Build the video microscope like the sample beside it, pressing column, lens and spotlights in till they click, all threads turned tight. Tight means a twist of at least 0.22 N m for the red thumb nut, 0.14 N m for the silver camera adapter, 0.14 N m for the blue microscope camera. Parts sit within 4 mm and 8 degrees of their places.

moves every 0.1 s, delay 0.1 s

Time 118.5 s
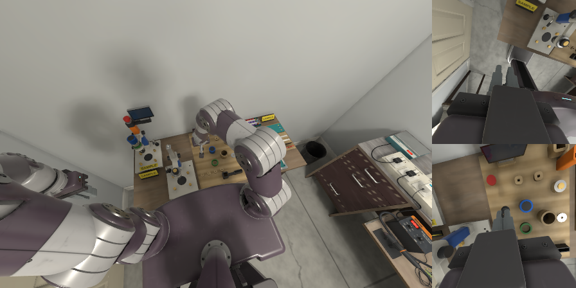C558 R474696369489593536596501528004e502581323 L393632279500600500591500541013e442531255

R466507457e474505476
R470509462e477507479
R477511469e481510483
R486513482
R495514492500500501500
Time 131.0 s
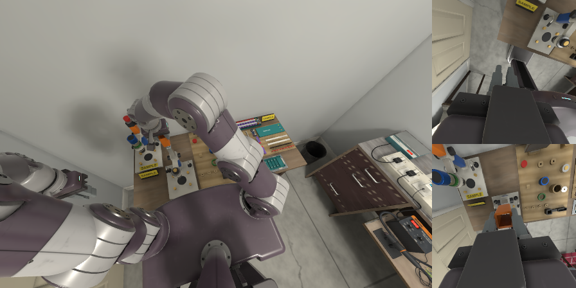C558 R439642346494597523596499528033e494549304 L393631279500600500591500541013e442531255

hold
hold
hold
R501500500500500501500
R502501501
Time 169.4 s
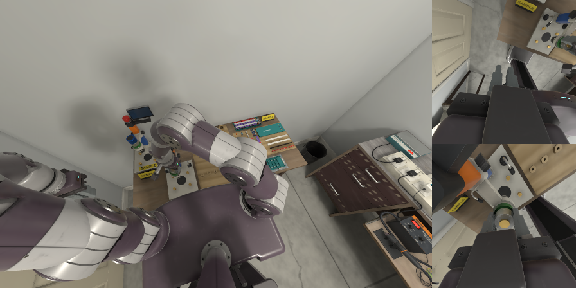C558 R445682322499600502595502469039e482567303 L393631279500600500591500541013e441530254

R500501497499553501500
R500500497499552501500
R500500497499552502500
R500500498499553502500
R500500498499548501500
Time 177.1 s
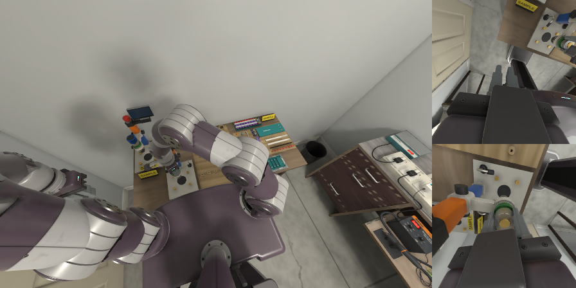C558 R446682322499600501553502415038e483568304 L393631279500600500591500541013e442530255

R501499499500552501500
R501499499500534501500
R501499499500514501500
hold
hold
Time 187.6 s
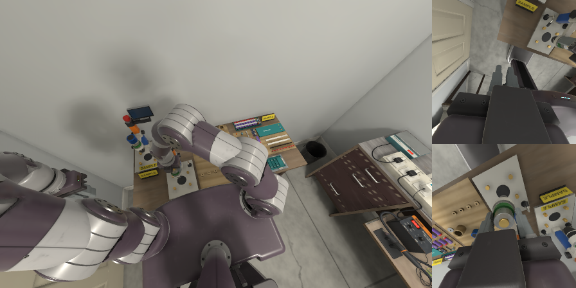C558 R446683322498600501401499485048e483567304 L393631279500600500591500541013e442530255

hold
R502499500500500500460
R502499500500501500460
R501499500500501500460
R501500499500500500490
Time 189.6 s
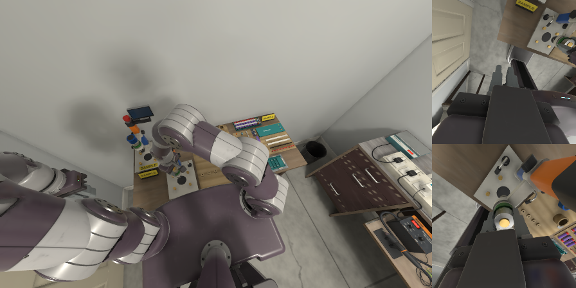C558 R446683322498600503545499589039e483567304 L393631279500600500591500541013e442530255

R501500498498555501500
R501500498498555501500
R501500498498556501500
R501500498499556502500
R501500498499556502500
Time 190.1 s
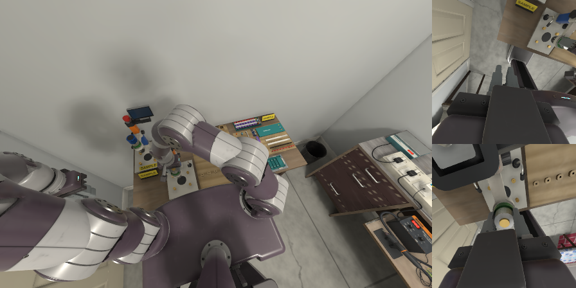C558 R446683322499600502600501510039e483568304 L393631279500600500591500541013e442530255

R501499498499555501500
R501499498499555501500
R501500498499554501500
R501500499499542501500
R501500499500528501500
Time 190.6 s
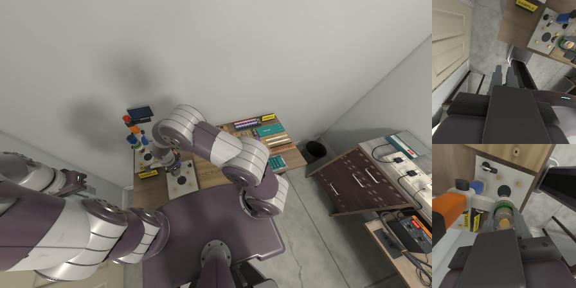C558 R446683322499600502562502421039e483568304 L393631279500600500591500541013e442530255

R501500499500521501500
R501500499499519501500
R501500499499513500500
hold
hold
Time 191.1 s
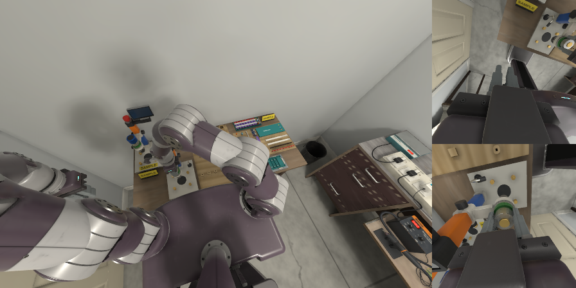C558 R446683322498600502527502404039e483568304 L393631279500600500591500541013e442530255

R501500499500501500513
hold
hold
hold
R502498500
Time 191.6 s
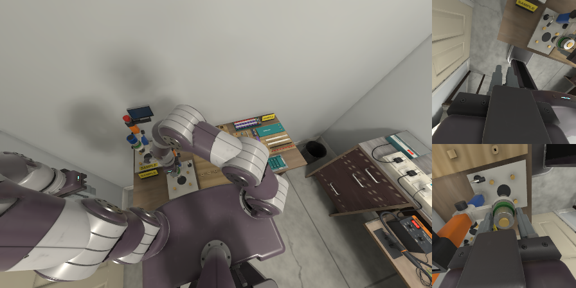C558 R446683322498600502526502403052e483568304 L393631279500600500591500541013e442530255

R502488499
R502476499500499500500
R507471498500496500500
R515474498500492500500
R528480498500487500500
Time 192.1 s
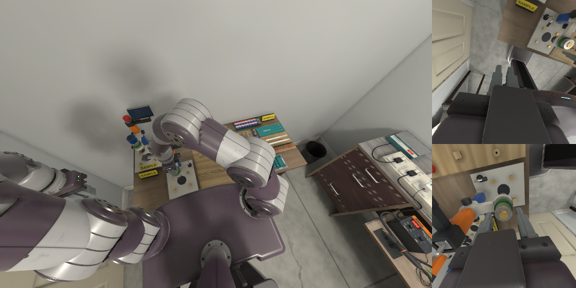C558 R448674321498600502529502404052e487562303 L393631279500600500591500541013e442530255

R541487499499484500500
R549495503499483500500
R552502507500482499500
R551509513500481499500
R548514518499481499514e514501520
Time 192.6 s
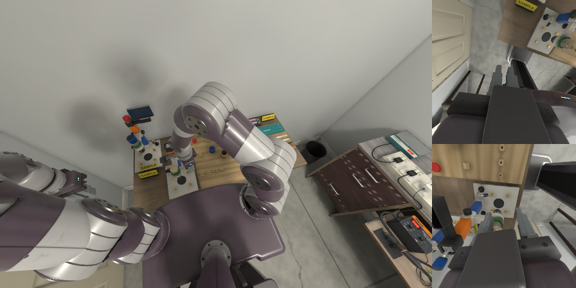C558 R469670323498600501556502417052e499553303 L393631279500600500591500541013e441530255

R543518523500482499500e512507526
R539521528500482499500e511512529
R533524533500481499500e510518532
R528526536500481499500e508522535
R522527539501482500500
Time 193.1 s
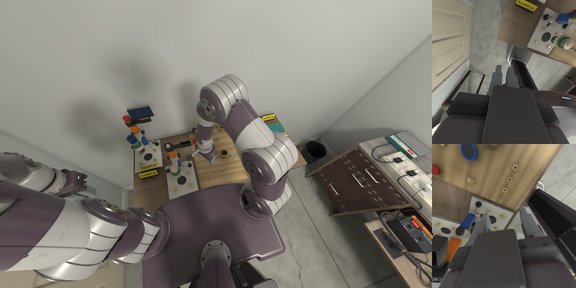C558 R489681338498600499581501441066e506557317 L393631279500600500591500541013e441530255

R518528541501482500500
R512529543501481499500
R508530543501481499500
R503531543501482500500
R500532542501482500500
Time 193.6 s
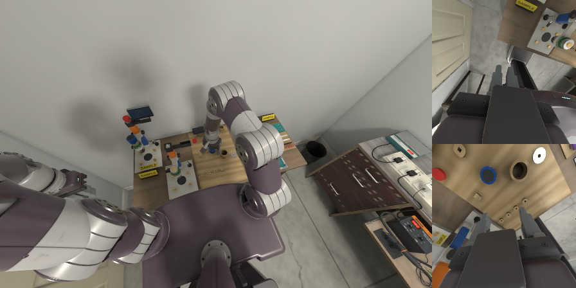C558 R496696359499600499596500471066e509573334 L393631279500600500591500541013e441530255

R497534539502482500500
R496536534502482500500
R497534522501486500500
R498528511501491500500
R500517504
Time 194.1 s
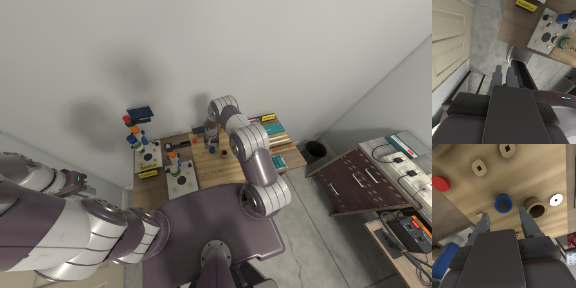C558 R494714376500600499600500500066e509594344 L393631279500600500591500541013e442530254

hold
hold
hold
R500510500500499500500
R501521501
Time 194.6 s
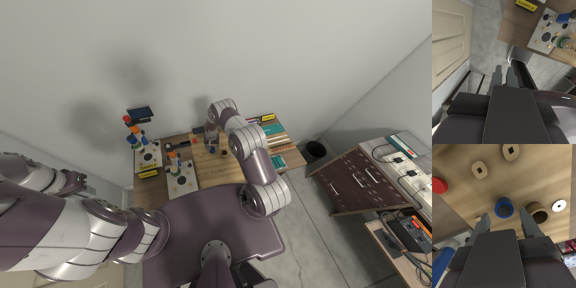C558 R494717377500600500600500502066e509598345 L393631279500600500591500541013e441530255

R501524500
R501519500
R500511500
hold
R501499499
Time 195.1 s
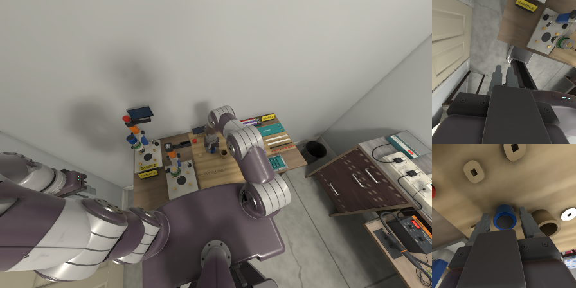C558 R494727377500600500600500502066e508608346 L393631279500600500591500541013e441530254

R501499499501500501460
R501499499500500501460
R501499499500500500460
R501499500500500500490
R500499500500500500490
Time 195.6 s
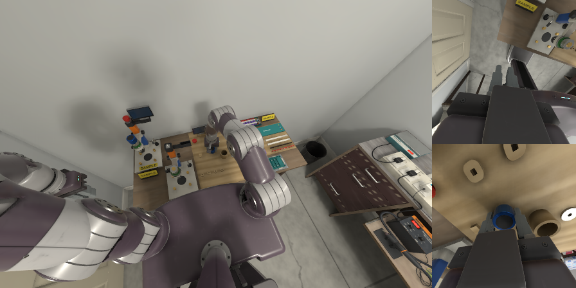C558 R494726377500600500600500502045e508608346 L393631279500600500591500541013e441530254

R500499500500500500490
R501499499
hold
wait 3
R501485499500497500500
R500470497500494500500
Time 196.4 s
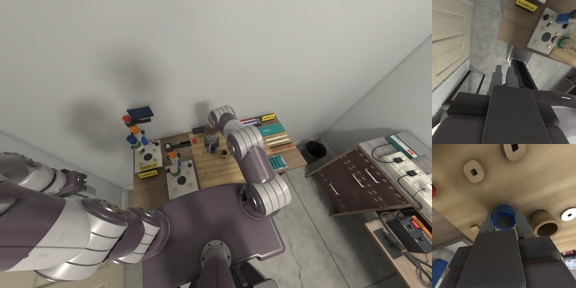C558 R494726377500600500600500502045e508608346 L393631279500600500591500541013e441530254

R499456493500488500500
R499449487500484500500
R497446481500481500500
R495448475500480499500
R492451470499480499500
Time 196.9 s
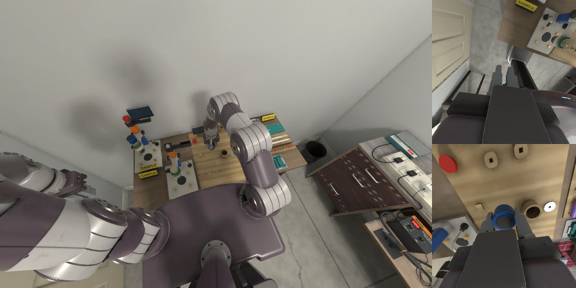C558 R493705372499600501597500525045e509586341 L393631279500600500591500541013e441530254

R489454466499480499500
R485458463499481500500
R482461462499481500500
R479464461499480500500
R475467460500480500500
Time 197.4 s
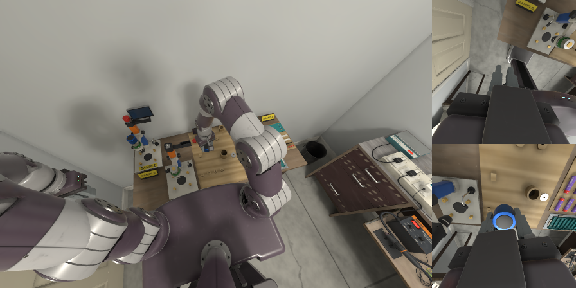C558 R486682355500600501582499557045e506564326 L393631279500600500591500541013e441530255

R471470460500480500500
R467473461499480500500
R464477463499480500500
R460481465499481500500
R456485468500481500500
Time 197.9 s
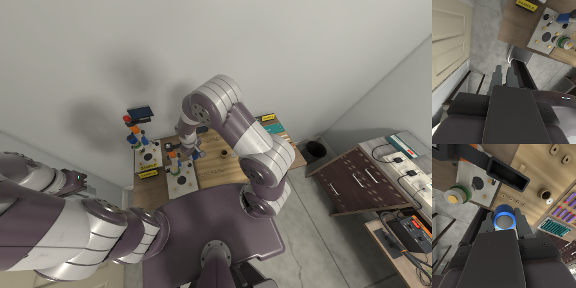C558 R470667336500600502557498582045e501553309 L393631279500600500591500541013e441530255

R454491471500481500500
R458499478499482501500
R465507484499485501500
R479513491500490501500
R491516496500495501500
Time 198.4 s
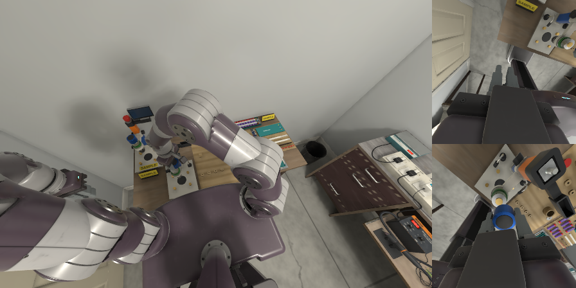C558 R449665322500600502529498596045e491556301 L393631279500600500591500541013e442530255

R499511499
R501504500
hold
hold
R501499499
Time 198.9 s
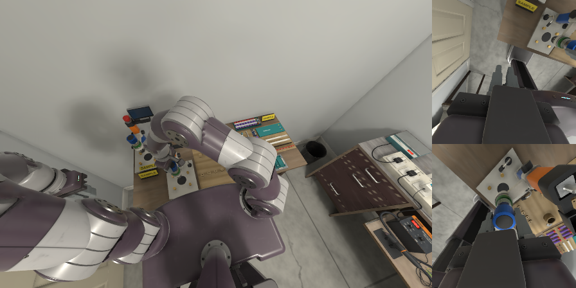C558 R446670321500600502524498597045e488560301 L393631279500600500591500541013e442530255

R501500499
R502501500500500501500
R502503500
R501504500
R501505499
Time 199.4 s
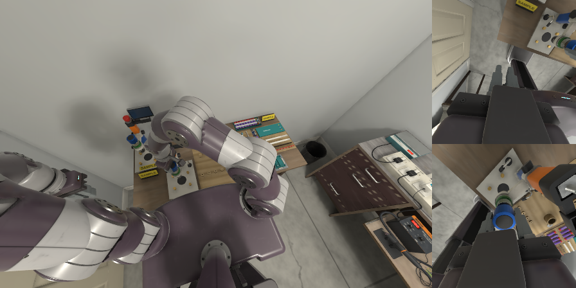C558 R446671322499600502524498597045e488560302 L393631279500600500591500541013e442530255

R501505499
R501504499
hold
R501499499
hold
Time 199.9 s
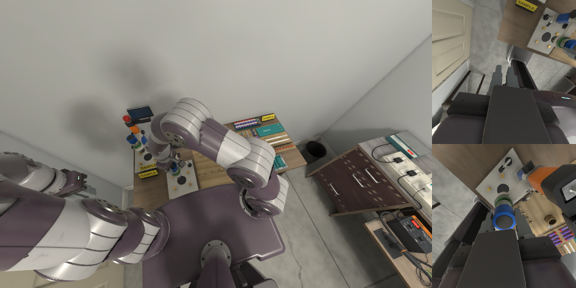C558 R446673322499600502524498597045e487561302 L393631279500600500591500541013e441530255

hold
hold
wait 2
R501499499500509501500
R501500499500529501500
R501500499500545501500
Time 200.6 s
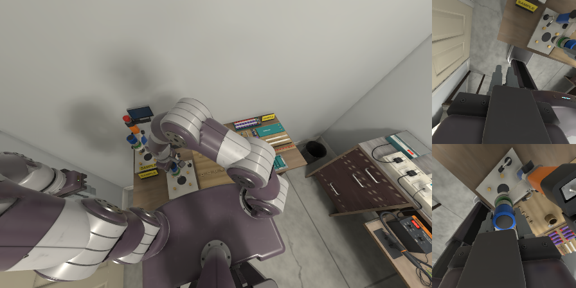C558 R446673321499600502529498596045e487561302 L393631279500600500591500541013e442530255

R501500499500552501500
R501500499500553502500
R501500499500552502500
R501500499500552501500
R501500499500553501500
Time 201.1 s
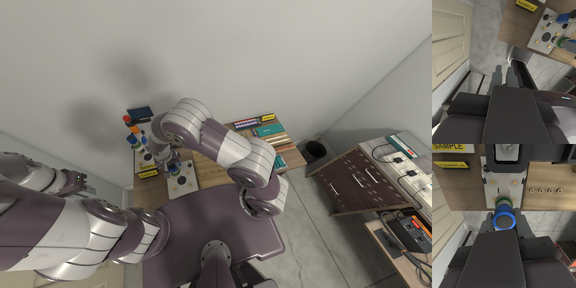C558 R446673321499600502593500538045e487561302 L393631279500600500591500541013e441530255

R501500499500553501500
R501500499500552501500
R501500499500552501500
R501500499500552501500
R501500499500553501500
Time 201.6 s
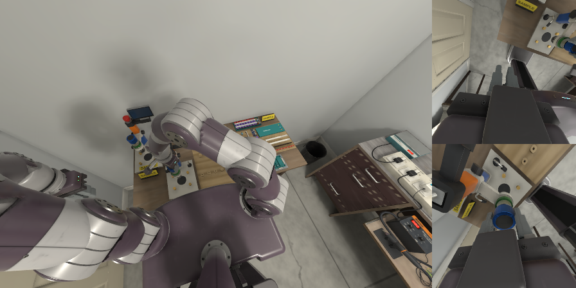C558 R446673322499600502584502446045e487561302 L393631279500600500591500541013e441530255

R501500499500553501500
R501500499500552501500
R501500499500552501500
R501500499499543501500
R501500499499523500500
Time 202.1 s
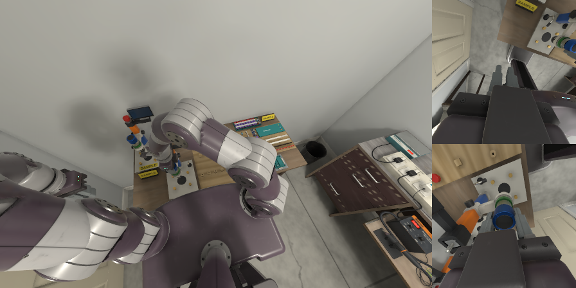C558 R446673322498600503505503400045e487561302 L393631279500600500591500541013e441530255

hold
hold
R501499500500500500500
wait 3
R501499500500500500510
R501499500500500500509
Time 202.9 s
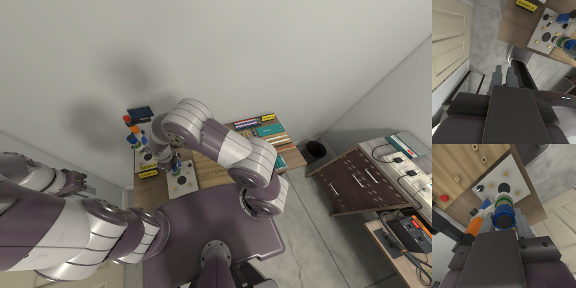C558 R446673322499600502485502401045e487561302 L393631279500600500591500541013e441530255

hold
R502500499
R502500499500499500500
R501500499500484500500
R501499499500462499500
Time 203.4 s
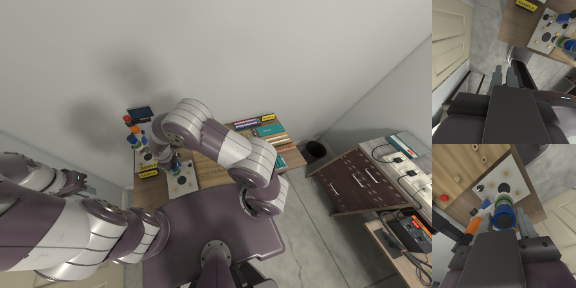C558 R446673322499600502488502401054e487561302 L393631279500600500591500541013e442530255

R501499500500447499500
R501500500500443499500
R501500500500443499500
R502499499500443499500
R502499499500443499500
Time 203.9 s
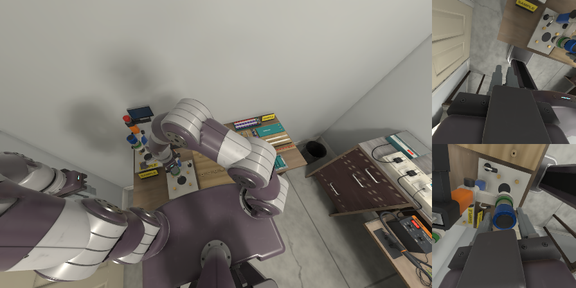C558 R446673322499600502574502433054e487562302 L393631279500600500591500541013e442530255

R501499499500443499500
R501499500500443499500
R501500500500443499500
R502500500500443499500
R501499500501443499500
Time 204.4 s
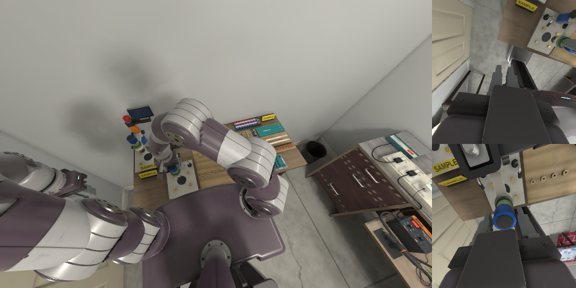C558 R446673322499600502595501530054e487562302 L393631279500600500591500541013e442530255

R501499499501443499500
R501499499500443499500
R502499500500444499500
R501499500500444499500
R501500500500443499500
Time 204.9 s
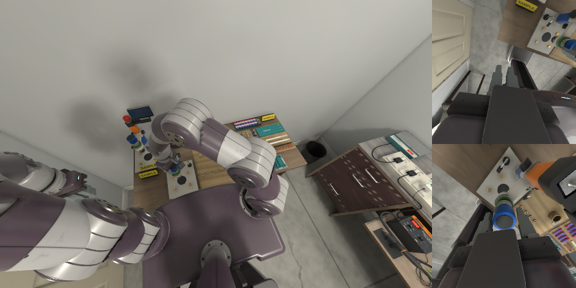C558 R446673322499600502523498597054e487561302 L393631279500600500591500541013e442530255

R501500499500443499500
R502499499501443499500
R501499499501443499500
R501499500500443499500
R501499500500443499500
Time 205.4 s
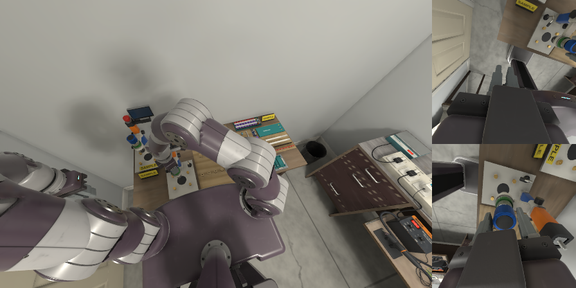C558 R446673321499600502428498569054e487561302 L393631279500600500591500541013e442530255

R501499500500443499500
R501499500500443499500
R502499500500443499500
R502499499500444500500
R501500499500460500500
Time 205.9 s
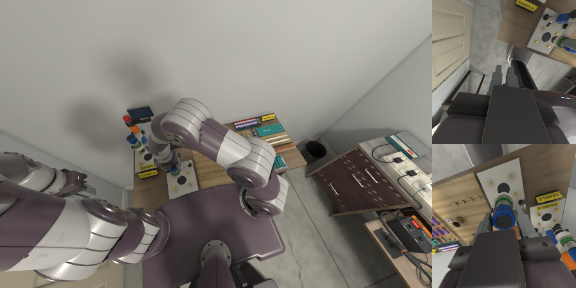C558 R446673322499600502404500472054e487562302 L393631279500600500591500541013e442530255

R501500500500482500500
hold
R501499500500500500460
R501499499500500500460
R501499499501500500490
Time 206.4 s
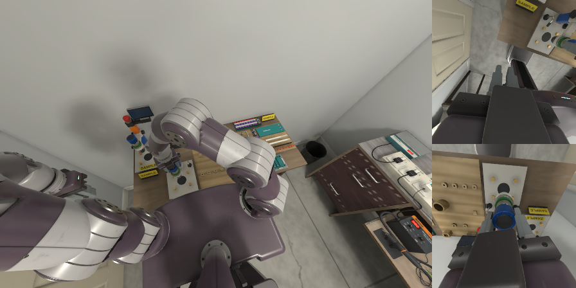C558 R446673322499600502414500448045e487562302 L393631279500600500591500541013e442530255

R501499499501500500490
R501499499500501500490
R501499499500517501500
R501499499500539501500
R501499499500553501500
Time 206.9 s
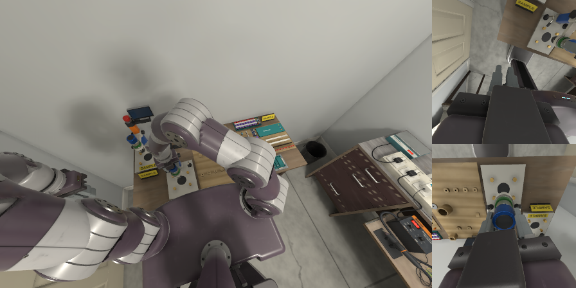C558 R446673321499600502407500463045e487561302 L393631279500600500591500541013e442530255

R501499499500557501500
R501499499500557501500
R501499499500557501500
R501499499500557501500
R502499499500557501500
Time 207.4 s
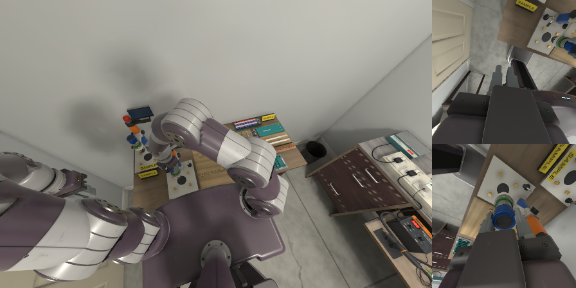C558 R446673321498600502420498560045e487561302 L393631279500600500591500541013e441530255

R502499499500557501500
R501499499499557501500
R501499499499557501500
R502499499499557501500
R502499499499558501500
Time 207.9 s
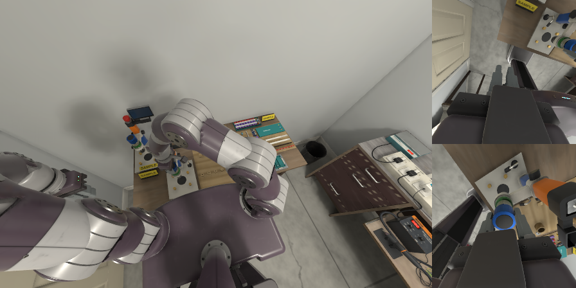C558 R446673322498600503512498599045e487562302 L393631279500600500591500541013e441530255

R502499499499558501500
R501499499499557501500
R501499499499557501500
R501499499499557501500
R502499499499557501500
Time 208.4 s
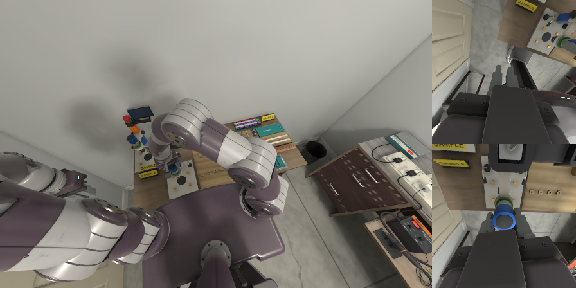C558 R446673322499600503592500539045e487562302 L393631279500600500591500541013e442530255

R502499499499557501500
R502499499499557501500
R502499499499557501500
R502499499499557502500
R502499499499557502500
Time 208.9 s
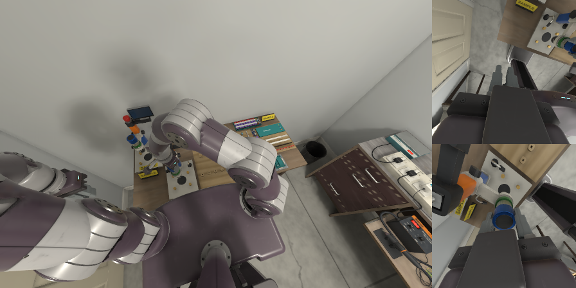C558 R446673322499600502581502441045e487562302 L393631279500600500591500541013e442530255

R501499499499557501500
R501499499500557501500
R502499499500556501500
R502499499500540501500
R502499499500518500500
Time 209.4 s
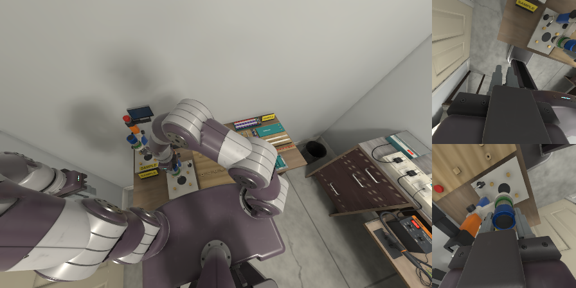C558 R446673322499600502493502400045e487562302 L393631279500600500591500541013e442530255

R501499499500504500500
hold
R502499499500500500510
R502499499500500500509
R501499500500499500500
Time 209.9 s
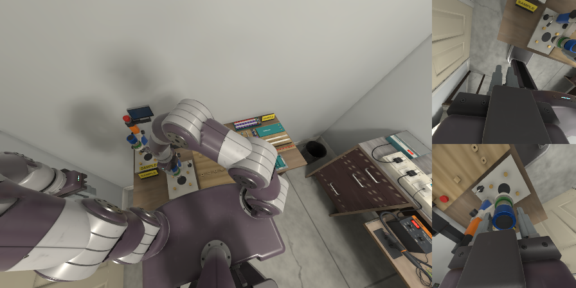C558 R446673321499600502485502401055e487562302 L393631279500600500591500541013e442530255

R501499500500483500500
R501499500500461500500
R501499500500447499500
R501499500500444499500
R501500499500443499500
